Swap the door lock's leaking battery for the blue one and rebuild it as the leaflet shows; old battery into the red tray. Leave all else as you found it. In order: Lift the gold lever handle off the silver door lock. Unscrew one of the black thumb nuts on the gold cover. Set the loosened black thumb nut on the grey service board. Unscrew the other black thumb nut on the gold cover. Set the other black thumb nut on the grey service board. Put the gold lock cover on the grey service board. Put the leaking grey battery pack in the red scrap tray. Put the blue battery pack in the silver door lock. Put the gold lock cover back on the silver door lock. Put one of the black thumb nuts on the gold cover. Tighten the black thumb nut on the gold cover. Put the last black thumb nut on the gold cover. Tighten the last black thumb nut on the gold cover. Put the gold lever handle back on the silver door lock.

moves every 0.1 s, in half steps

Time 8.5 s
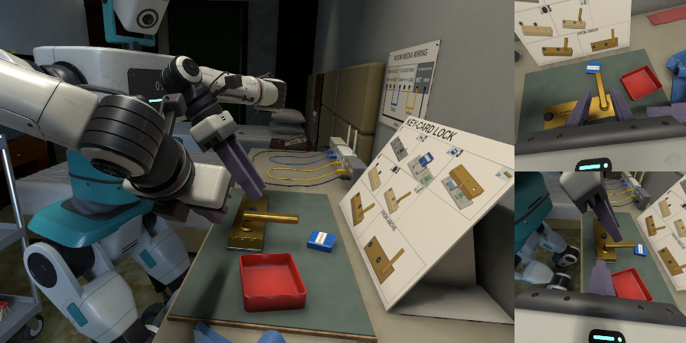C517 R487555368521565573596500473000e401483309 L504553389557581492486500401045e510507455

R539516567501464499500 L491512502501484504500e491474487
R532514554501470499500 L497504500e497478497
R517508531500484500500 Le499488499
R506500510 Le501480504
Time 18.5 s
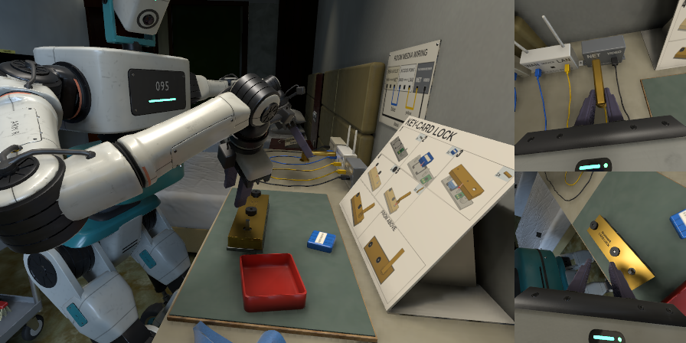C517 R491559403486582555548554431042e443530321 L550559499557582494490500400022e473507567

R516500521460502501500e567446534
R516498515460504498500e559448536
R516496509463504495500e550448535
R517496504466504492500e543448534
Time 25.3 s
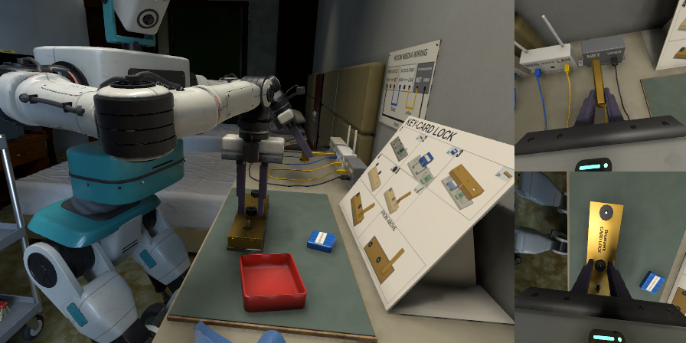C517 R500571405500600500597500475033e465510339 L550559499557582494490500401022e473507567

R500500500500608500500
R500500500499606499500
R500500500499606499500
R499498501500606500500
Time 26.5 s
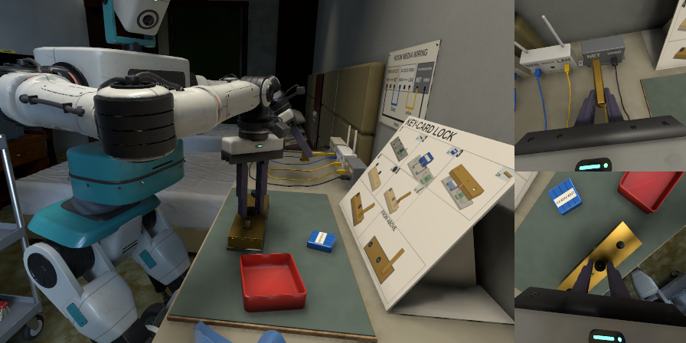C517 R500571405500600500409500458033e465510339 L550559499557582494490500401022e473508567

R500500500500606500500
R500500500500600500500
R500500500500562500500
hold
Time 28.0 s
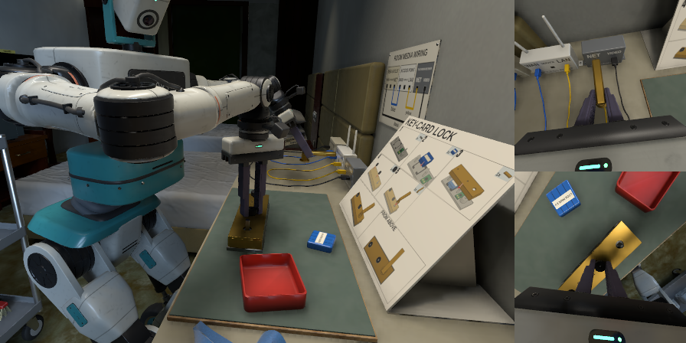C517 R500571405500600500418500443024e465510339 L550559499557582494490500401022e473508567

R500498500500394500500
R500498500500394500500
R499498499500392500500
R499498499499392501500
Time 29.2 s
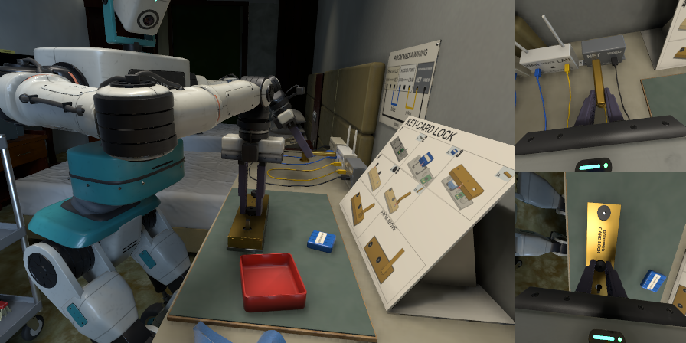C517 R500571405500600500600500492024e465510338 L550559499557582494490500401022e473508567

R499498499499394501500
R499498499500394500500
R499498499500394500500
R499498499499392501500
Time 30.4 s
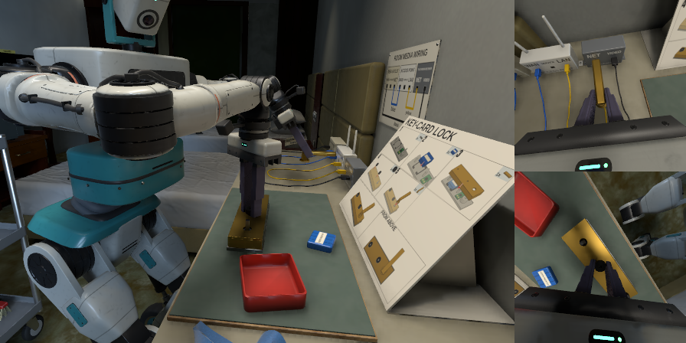C517 R500571405500600500429500571024e465509338 L550559499557582494490500401022e473508567

hold
hold
R500500500500500500500
hold
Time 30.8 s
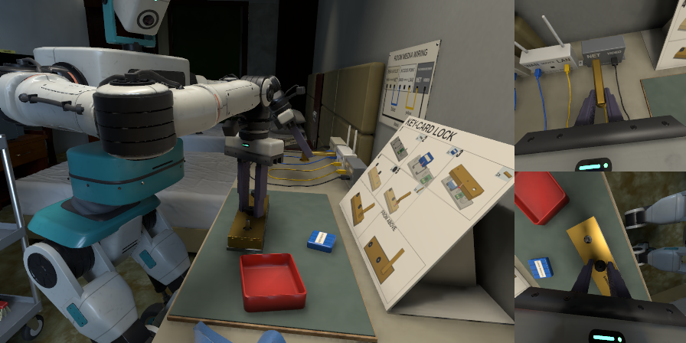C517 R500571405500600500423500563033e465509338 L550559499557582494490500401022e473508567

R500500500500508500500
R500500500500546500500
R500500500500586500500
R500500500500604500500
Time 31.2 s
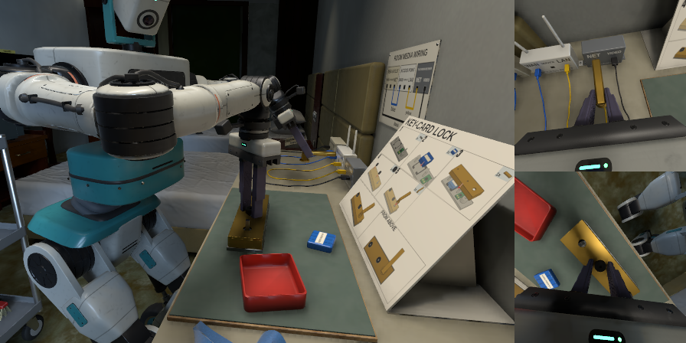C517 R500571405500600500449500586033e465510338 L550559499557582494490500401022e473508567

R500500500500606500500
R500498500500606500500
R500498500500606500500
R500500500500606500500e500496500
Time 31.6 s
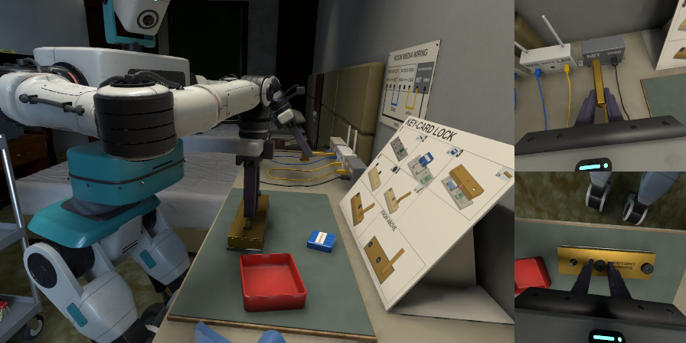C517 R500570405500600500527500596033e465510339 L550559499557582494490500401022e473508567

R500500500500608500500
R500500500500608500500
R500500500500606500500
R500500500500606500500
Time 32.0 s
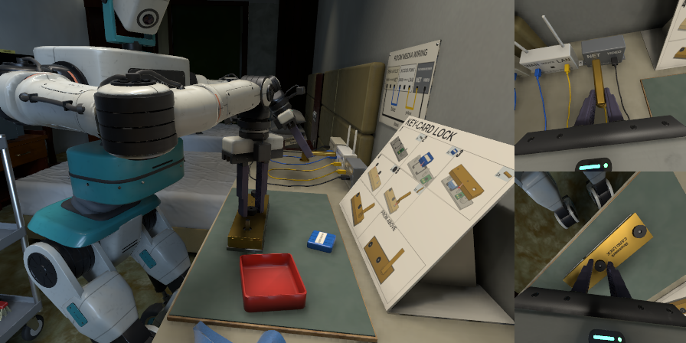C517 R500571405500600500589500545033e465509339 L550559499557582494490500401022e473507567

R500500500500606500500
R500500500500606500500
R500500500500606500500
R500500500500608500500
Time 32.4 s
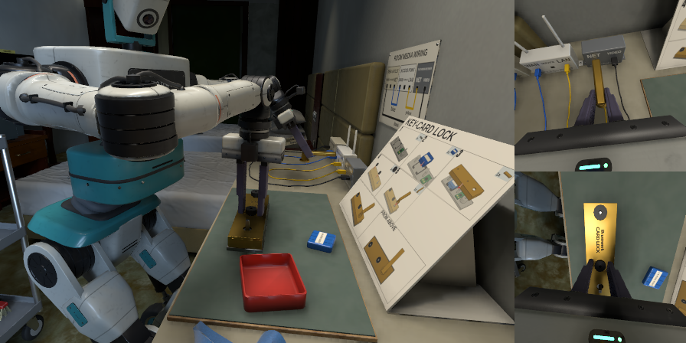C517 R500571405499600500594500466033e465510339 L550559499557582494490500401022e473507567

R500500500499608499500
R500500500499606499500
R499500501500606500500
R500500500500606500500e500498500
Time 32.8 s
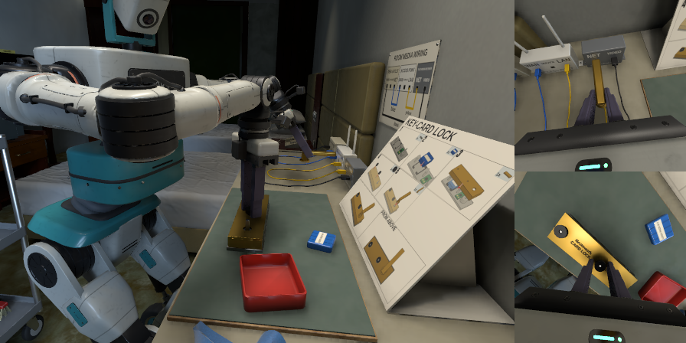C517 R500571405500600500539500408033e465510339 L550559499557582494490500401022e473507567

R500500500500606500500
R500500500500608500500
R499500499499608499500
R500500500499606499500
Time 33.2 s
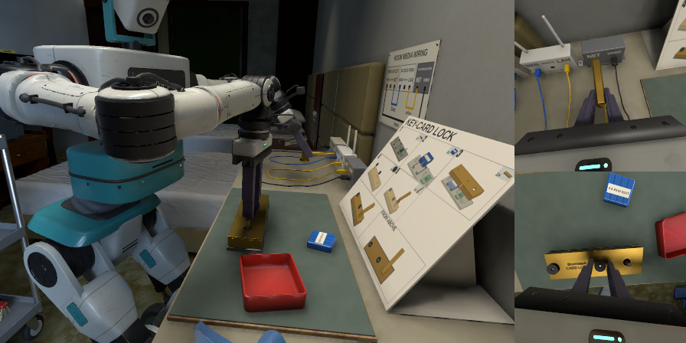C517 R500571405500600500459499409033e465510339 L550559499557582494490500401022e473507567

R500500500500606500500
R500500500500606500500
R500500500500606500487
R499500501500606500500e501496501
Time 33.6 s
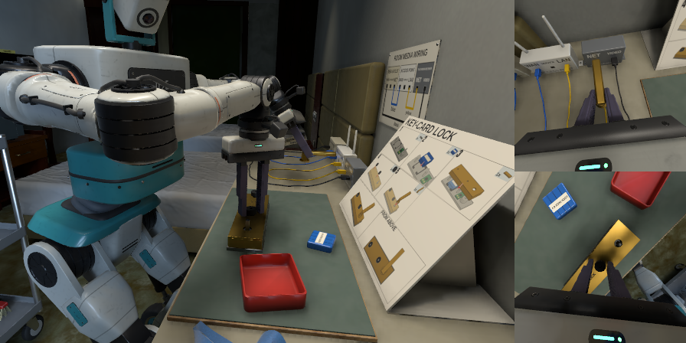C517 R500571405500600500406500467033e465511339 L550559499557582494490500401022e473507567

R500500500500600500500
R500500500500562500500
hold
R500500500500502500500
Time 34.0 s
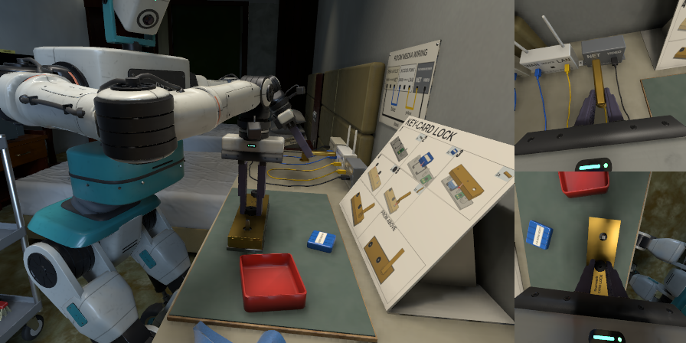C517 R500571405500600500401500515025e465511339 L550559499557582494490500401022e473508567

R500500500500500500490
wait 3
R500500500500454500500
R500500500500408500500
R500500500500394500500
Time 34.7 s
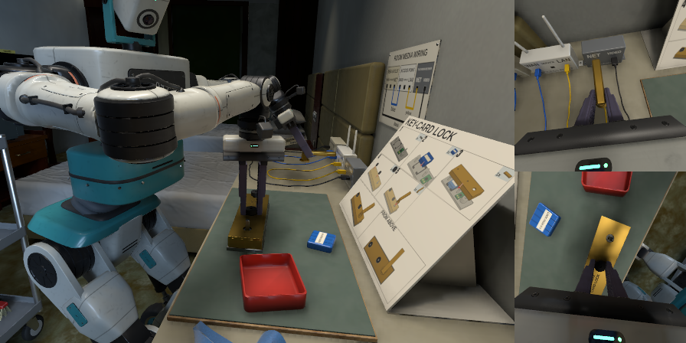C517 R500571405500600500402500480025e465511339 L550559499557582494490500401022e473508567

R500500500500394500500
R500500500500394500500
R500500500500394500500
R500500500500394500500
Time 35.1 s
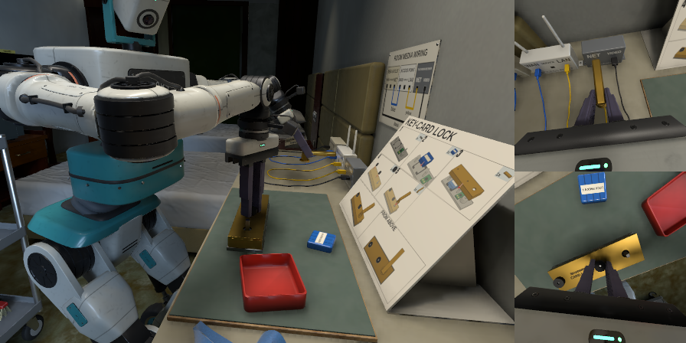C517 R500571405500600500447500415025e465510339 L550559499557582494490500401022e473508567

R500500500500392500500
R500500500500392500500
R500500500500394500500
R500500500500394500500
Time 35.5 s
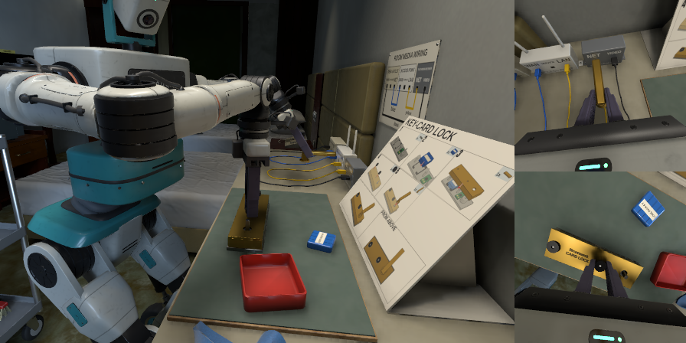C517 R500571405500600500526500403025e465510339 L550559499557582494490500401022e473508567

R500500500500392500500
R500500500500392500500
R500500500500394500500
R500500500500394500500
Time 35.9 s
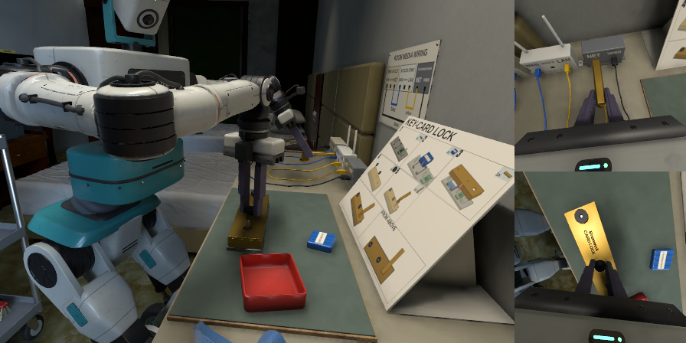C517 R500571405500600500588500453025e465510339 L550559499557582494490500401022e473508567

R500500500499394501500
R500500500499394501500
R500500500500392500500
R500500500501392501500
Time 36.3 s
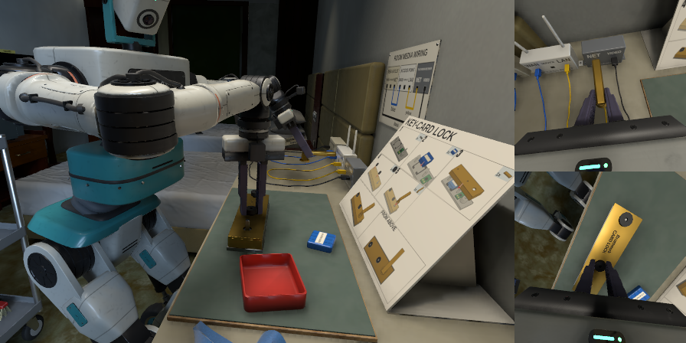C517 R500570405500600499594500533025e465509339 L550559499557582494490500401022e473508567

R500500500501394501500
R500500500500394500500
R500500500500394500500
R500500500499394501500
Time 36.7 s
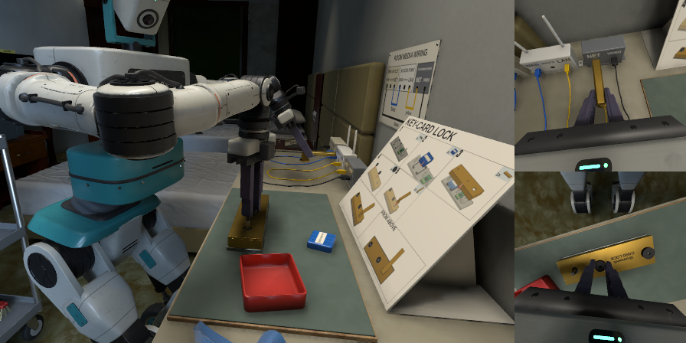C517 R500570405500600500541500591025e465509338 L550559499557582494490500401022e473508567

R500500500499392501500
R500500500500392500500
R500500500500394500500
R500500500500394500500
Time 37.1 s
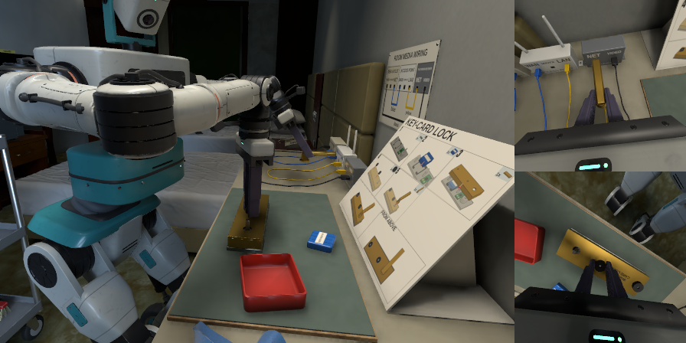C517 R500570405500600500461500592025e465509339 L550559499557582494490500401022e473508567

R500500500500400500510
R500500500500438500508
hold
hold
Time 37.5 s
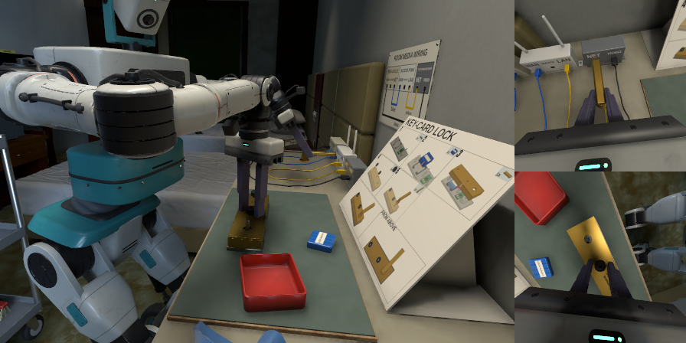C517 R500570405500600500423500564035e465509338 L550559499557582494490500401022e473508567

R500500500500508500500
R500500500500544500500
R500500500500586500500
R500500500500604500500
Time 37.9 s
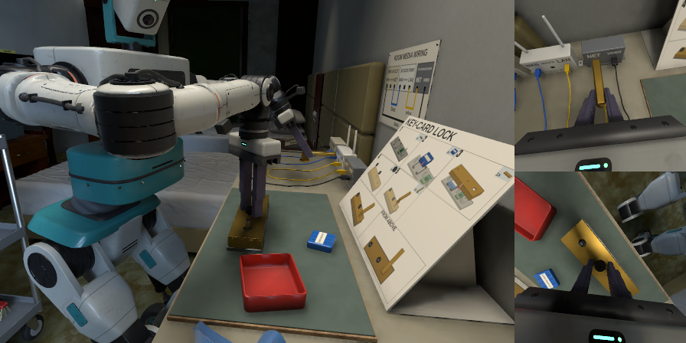C517 R500570405500600500449500586033e465509339 L550559499557582494490500401022e473508567

R500500500500606500500
R499500499500606500500
R499500499500606500500
R500500500500608500500
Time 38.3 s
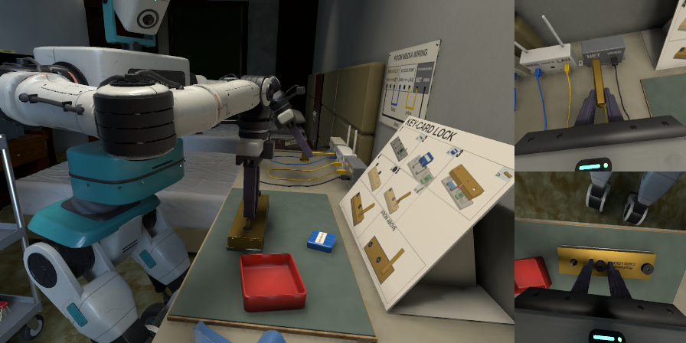C517 R500570405500600500527500596033e465510338 L550559499557582494490500401022e473508567

R500500500500608500500
R500498500500606500500e501492501
R500498500500606500500
R500500500500606500500
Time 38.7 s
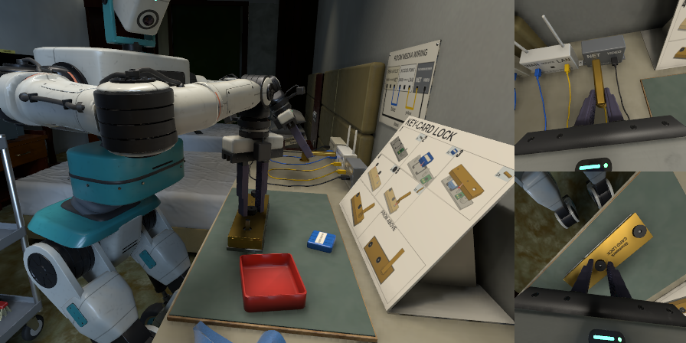C517 R500570405500600499589500545033e465509339 L550559499557582494490500401022e473508567

R499502501500606500500
R500500500500608500500
R500500500500608500500
R500500500500606500500
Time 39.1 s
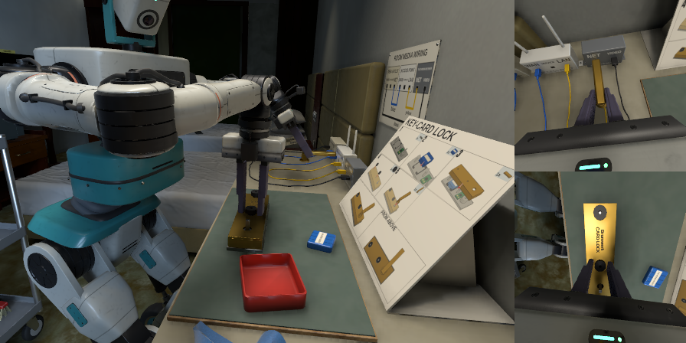C517 R500570405499600500594501465033e465509339 L550559499557582494490500401022e473508567

R500500500499606499500
R500500500499606499500
R500500500500606500500
R500500500500608500500
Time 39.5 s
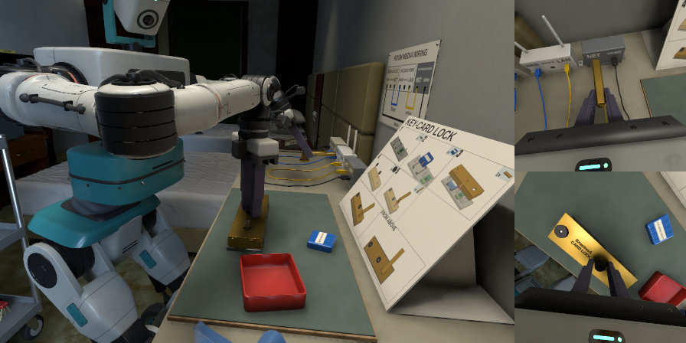C517 R500570405499600500539500408033e465509339 L550559499557582494490500401022e473508567

R500500500499608499500
R500500500499606499500
R500500500500606500500
R500500500500606500500
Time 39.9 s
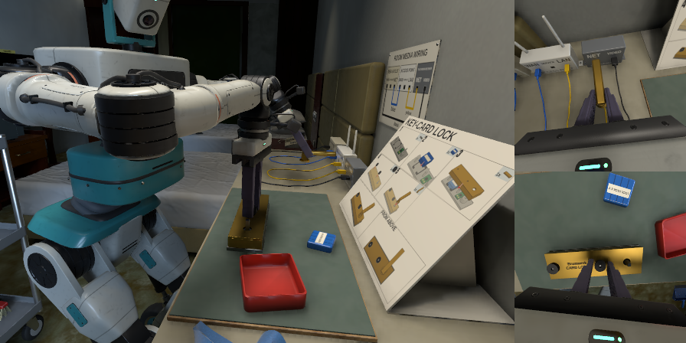C517 R500570405499600500459499409033e465510339 L550559499557582494490500401022e473508567

R500500500500606500500
R500500500499606499500
R500500500499606499487
R500500500500606500500
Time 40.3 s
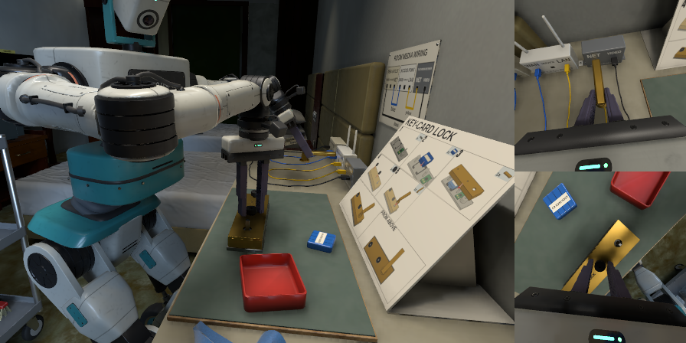C517 R500570405500600499406500467033e465510339 L550559499557582494490500401022e473508567

R500500500500600500500
R500500500500562500500
R500500500500520500500
hold
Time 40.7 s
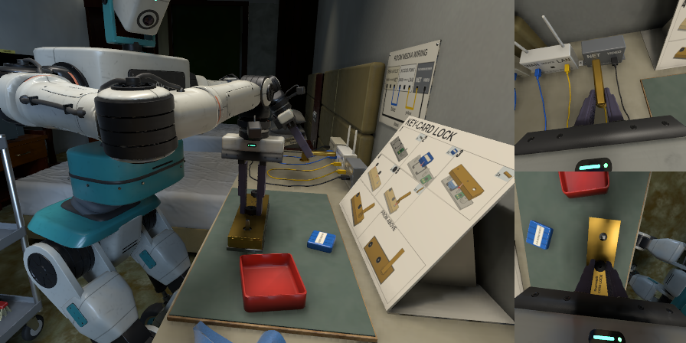C517 R500570405500600500401500515025e465511339 L550559499557582494490500401022e473508567

R500500500500500500490
hold
hold
hold
R500500500500454500500
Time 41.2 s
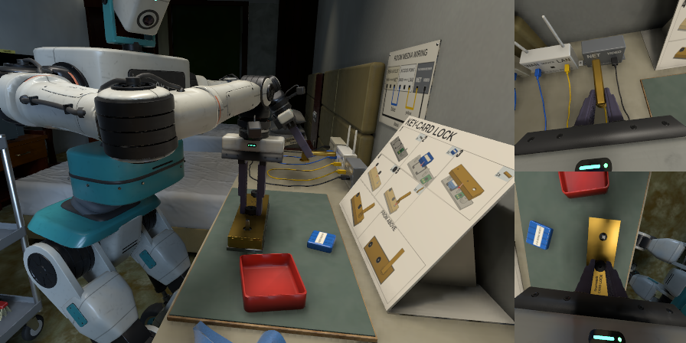C517 R500570405500600500400500510025e465510339 L550559499557582494490500401022e473508567

R500498500500408500500
R500500500500394500500
R500500500500394500500
R500500500500394500500
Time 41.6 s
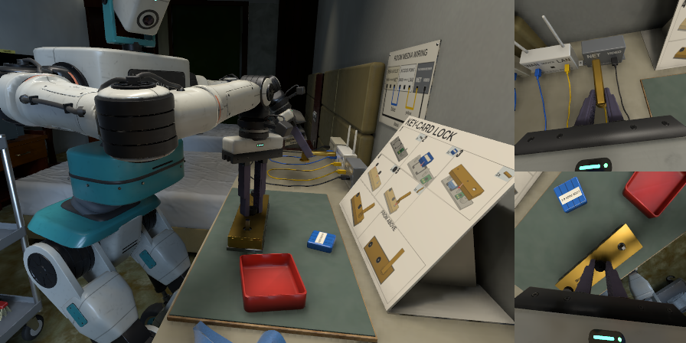C517 R500570405500600499424500435025e465510339 L550559499557582494490500401022e473508567

R500500500501394501500
R500498500501394501500
R500498500500394500500
R500500500500392500500
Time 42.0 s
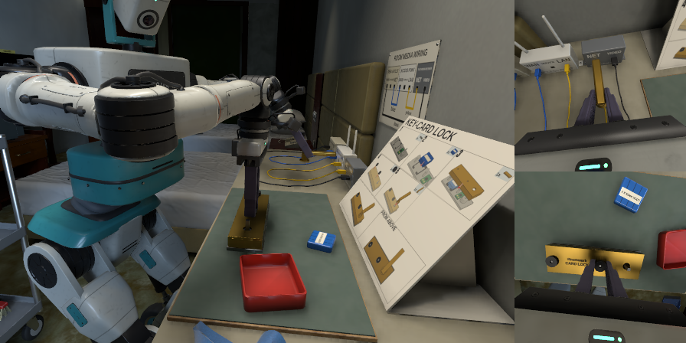C517 R500570405500600500495500400025e465510339 L550559499557582494490500401022e473508567

R499500499500392500500
R499500499500394500500
R499498499500394500500
R499498499500394500500
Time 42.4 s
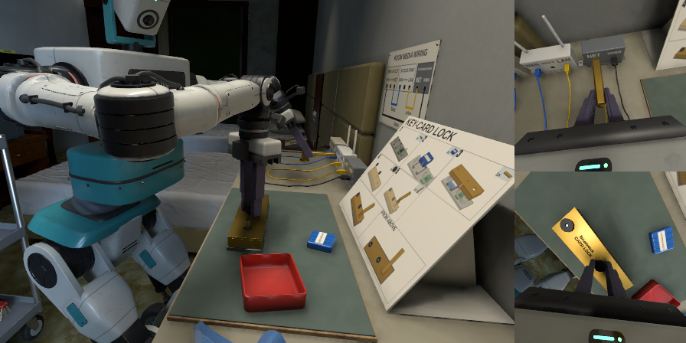C517 R500570405500600500570500428025e465510339 L550559499557582494490500401022e473508567

R499498499500394500500
R499498499499392501500
R499500499499392501500
R499500499501394501500
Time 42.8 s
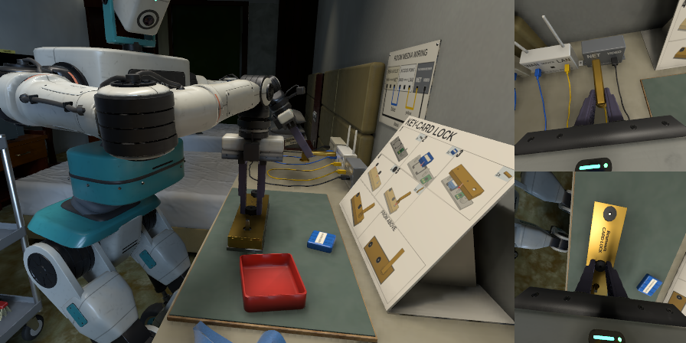C517 R500570405500600500600500502025e465510339 L550559499557582494490500401022e473508567

R499498499501394501500
R499498499499392501500
R499498499499392501500
R500498500499394501500
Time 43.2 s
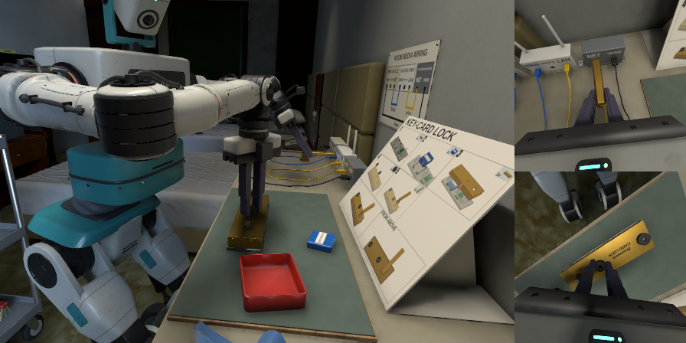C517 R500570405500600500566500575025e465510338 L550559499557582494490500401022e473508567

R500500500500394500500
R500500500500394500500
R500500500499394501500
R500500500500392500500
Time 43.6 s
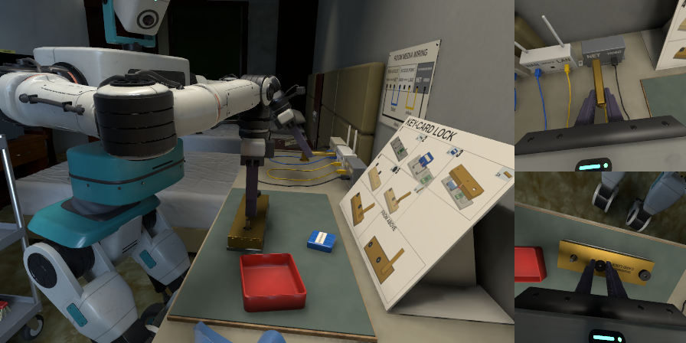C517 R500570405500600500491500600025e465510339 L550559499557582494490500401022e473508567

R500500500500392500500
R500500500499394501500
R500500500500402500510
R500500500500438500508
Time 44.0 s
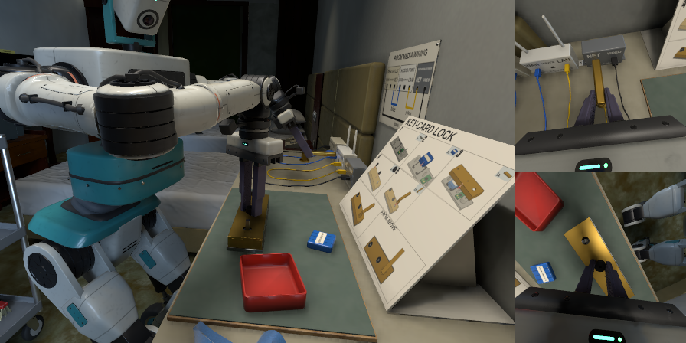C517 R500570405500600500426500567025e465509339 L550559499557582494490500401022e473508567

hold
hold
R500500500500500500500
hold
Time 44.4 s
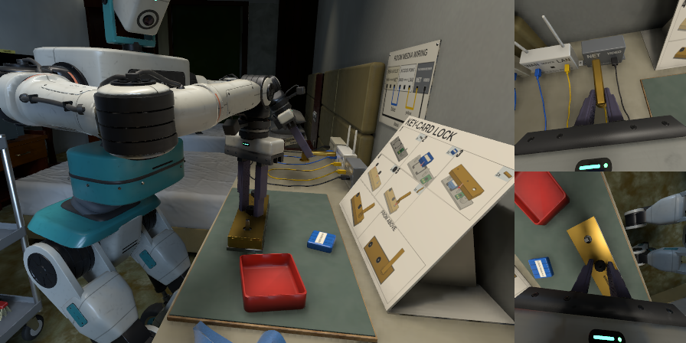C517 R500570405500600500423500564033e465509339 L550559499557582494490500401022e473508567

R500500500500508500500
R500500500500546500500
R500500500500586500500
R500500500500604500500
